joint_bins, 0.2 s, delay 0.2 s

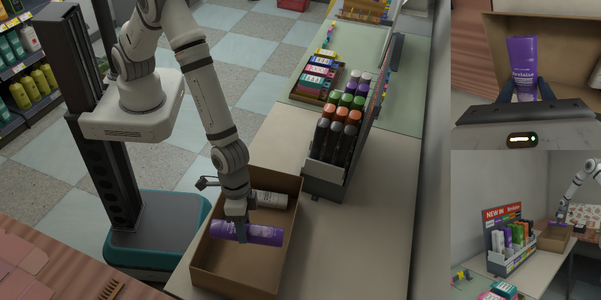R joints 49 40 105 -5 17 139, 447 -458 171, 19 -26 -95, 8 97 -25, 49. Torso joints 608. Base. Camera 456 -936 937, -8 70 -71, 99 11 -1

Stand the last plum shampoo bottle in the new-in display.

118 123 144 110 105 129 101 128 128 128 128
